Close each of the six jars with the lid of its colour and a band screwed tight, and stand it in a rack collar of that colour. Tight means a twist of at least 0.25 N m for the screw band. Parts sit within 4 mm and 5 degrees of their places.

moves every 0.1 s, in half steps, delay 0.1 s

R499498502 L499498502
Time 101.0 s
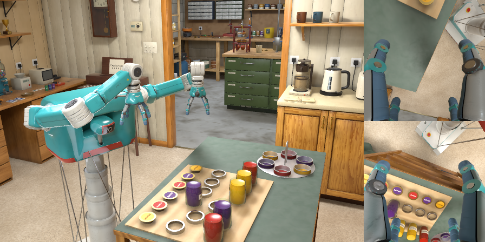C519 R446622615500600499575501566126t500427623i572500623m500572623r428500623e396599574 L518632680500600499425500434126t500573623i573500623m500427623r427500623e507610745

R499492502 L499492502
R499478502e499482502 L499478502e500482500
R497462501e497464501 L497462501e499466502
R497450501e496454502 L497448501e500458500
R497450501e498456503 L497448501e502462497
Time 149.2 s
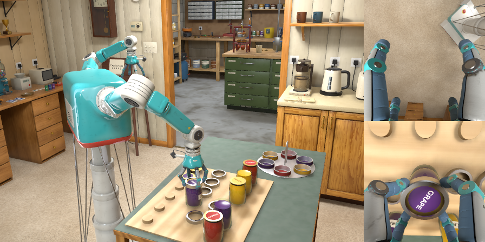C519 R507674563499600499599501517065t500461622i540500623m500540622r461500623e462570537 L419609799500600500545500411126t500573623i573500623m500427623r427500623e354586805

R501504498500608500500
R501502498500608500500
R499502497500608500500
R499504497500608500500
R499502497501608498500
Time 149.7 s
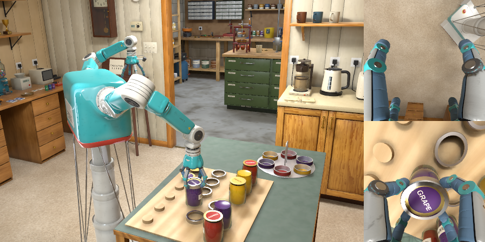C519 R507674563499600499575500434065t500461622i540500623m500540622r461500623e462570538 L419609799500600500545500411126t500573623i573500623m500427623r427500623e354586805

R499502497500606500500
R499504497500608500500
R499504497500608500500t500522494i469500490m500468490r531500489
R499502497500608500500t500508498i489500498m500488498r512500498
R499502497500602500500t500499500i501500500m500501500r499500500
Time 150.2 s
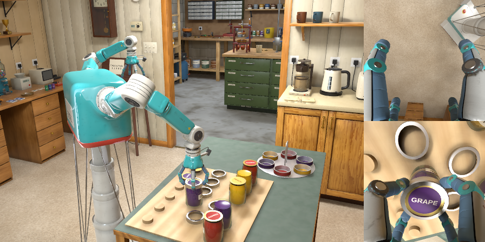C519 R507674563499600499486499401066t500461622i540500623m500540623r460500623e462570538 L419609799500600500545500411126t500573623i573500623m500427623r427500623e354586805

R499500497500568500500t500498500i502500500m500502500r498500500e496506495
R498496499t500497500i503500500m500503500r497500500
R498496499500470500500t500497500i503500500m500504500r497500500
R497496498500424500500t500495500i504500500m500505500r495500500
R498496499500402500500m500503500r497500500
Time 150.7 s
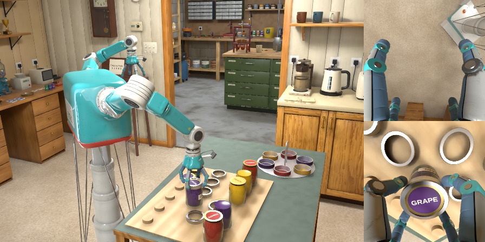C519 R507674563499600499465499406074t500457622i543500623m500544623r457500623e462571537 L419609799500600500545500411126t500573623i573500623m500427623r427500623e354587805

R500496500500398500500
R500496500500398500500
R500496500500398500500
R500496500500398500500
R500498500500398500500
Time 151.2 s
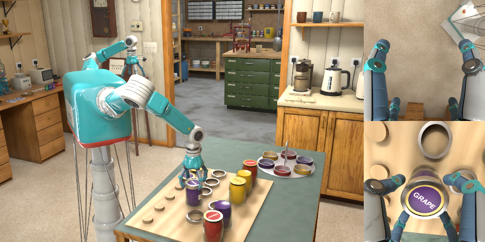C519 R507674563499600499555500417079t500454622i546500623m500546623r454500623e462571537 L419609799500600500545500411126t500573623i573500623m500427623r427500623e354587805

R498498499500396500500
R498496499500396500500t500505500i496500500m500495500r504500500
R498496499500398500500i495500500r505500500
R500498500500406500500t500505500i495500500m500495500r505500500
R500498500500440500500t500505500i495500500m500495500r505500500
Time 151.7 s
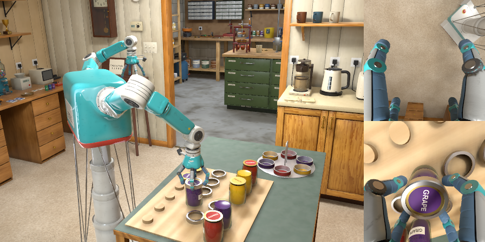C519 R507674563499600500600501505071t500458623i542500623m500543623r458500623e462571537 L419609799500600500545500411126t500573623i573500623m500427623r427500623e354587805

Ri495500500m500500501r505500500
R498496499t500504500i495500500r501500500
R498496499500500500500t500505500i491500499m500491499r509500499
Rt500517496i475500493m500473493r525500493
Rt500527491i462500484m500460484r539500484
R498502499500504500500t500529489i459500481m500459482r541500481
R498508499500512500500i460500482
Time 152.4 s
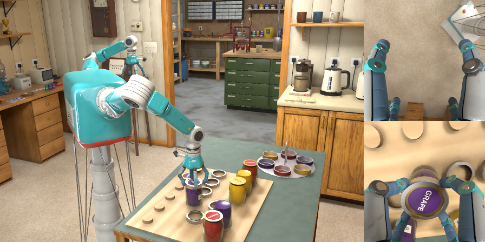C519 R507674563499600500599501515065t500462623i539500623m500540623r461500623e462571537 L419609799500600500545500411126t500573623i573500623m500427623r427500623e354587805

R498512499500544500500r540500482
R498516499500576500500
R498518499500592500500
R498518499502596501500
R498520499502596501500
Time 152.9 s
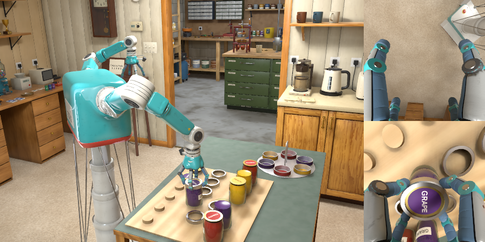C519 R507675563500600499594500467064t500462622i539500622m500539623r461500622e462571537 L419609799501600500545500411126t500573623i573500623m500427623r427500623e354586805

R499520497502596501500
R498520499500590500500
R498522499499578502500
R499522497501568503500
R498522496502566501500
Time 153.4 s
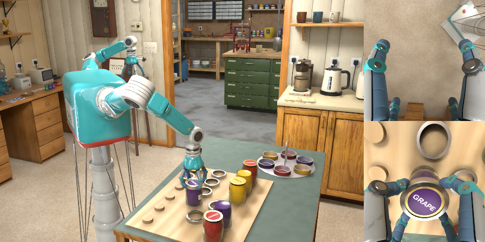C519 R507675563500600499540499408064t500462622i538500622m500539623r461500622e463572537 L419609799501600500545500411126t500573623i573500623m500427623r427500623e354587805

R497522498500566500500
R497522498502566501500
R497522498502558501500
R502500497500482500500
hold
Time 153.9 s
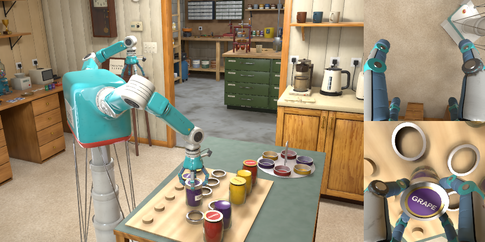C519 R507675563500600499485499401064t500462622i539500622m500539622r461500622e462571537 L419609799501600500545500411126t500573623i573500623m500427623r427500623e354587805

L501496498
hold
hold
R502480501500500500500
R504454500500498500500
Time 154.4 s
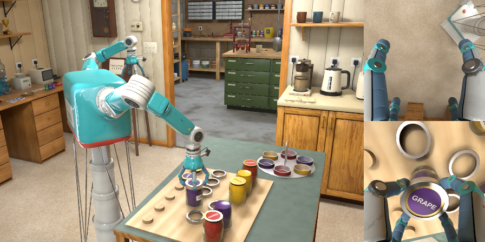C519 R508675563500600499503499400064t500462622i538500622m500539623r461500622e462571537 L419609799500600500545500411126t500573623i573500623m500427623r427500623e354587805

R512424500500492500500
R518402501500482500500 L497498501
R532400500500474500500
R547410499500468500500
R563426499500466500500
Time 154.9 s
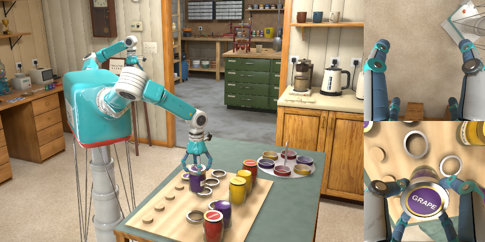C519 R512656563499600499515499401064t500462622i539500622m500539623r461500622e457564538 L419609799500600500545500411126t500573623i573500623m500427623r427500623e354587805

R575436502500466500500
R587452501500466500500
R595464499500466500500
R602472499500466500500
R604476500499466497500
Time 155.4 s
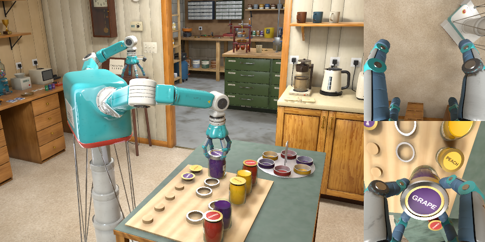C519 R537641562499600499548500412064t500462622i539500622m500539623r461500622e472579540 L419609799500600500545500411126t500573623i573500623m500427623r427500623e354587805

R601480500499468497500
R595482499498468499500
R576484500498472499500
R551486499498478499500
R523490500499488497500
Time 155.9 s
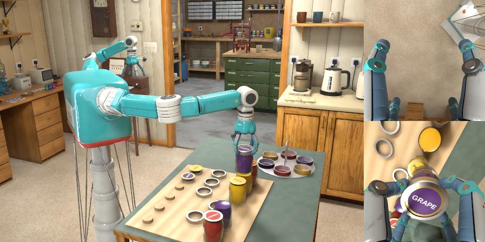C519 R561638563499600499571500430064t500462622i539500622m500539623r461500622e491592554 L419609799500600500545500411126t500573623i573500623m500427623r427500623e354587805

hold
hold
R499492497500500500500
hold
R497494501
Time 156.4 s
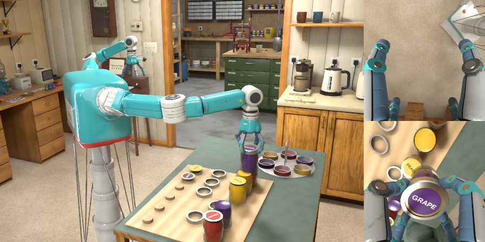C519 R563638562499600499574500432064t500462622i539500622m500539623r461500622e492592555 L419609799500600500545500411126t500573623i573500623m500427623r427500623e354587805

hold
hold
hold
hold
hold
R496492500
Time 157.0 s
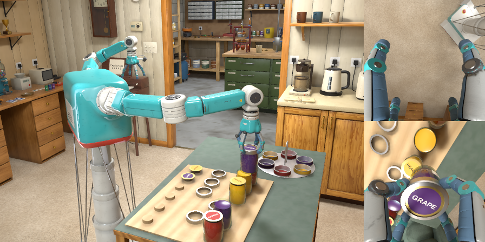C519 R563638563499600499574500432064t500462622i539500622m500539623r461500622e492592555 L419609799500600500545500411126t500573623i573500623m500427623r427500623e354587805

hold
hold
hold
B501500504
B503500514
B506500531
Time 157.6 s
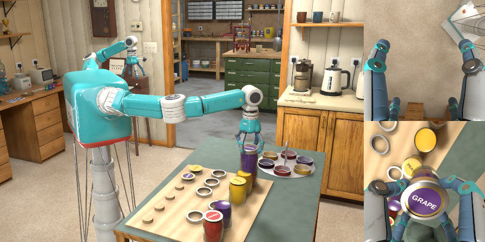C519 R563638563499600499574500432064t500462622i539500622m500539623r461500622e492592555 L419609799500600500545500411126t500573623i573500623m500427623r427500623e354587805

R500494504 L496498500 B509501547
R503494506 L496498502 B512502558
B513503566
B514505568
B515507564
